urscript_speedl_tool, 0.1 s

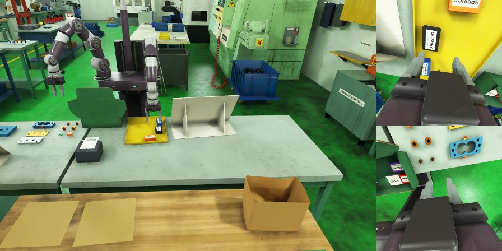R -846 633 1521, 0 100 -6, -100 0 -7, 36. L -213 759 1423, -1 100 1, -99 -1 -17, 71. Base. Camera 1695, 1 49 87, 100 -2 0

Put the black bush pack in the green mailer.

speedl(in_tool([0.000, 0.000, 0.000, 0.00, 0.00, 0.00]), a=5) # right
rq_move(156) # right
speedl(in_tool([0.069, -0.076, 0.016, 0.00, -0.03, -0.03]), a=5) # left
rq_move(61) # left
set_base([0.000, 0.000, 0.00])
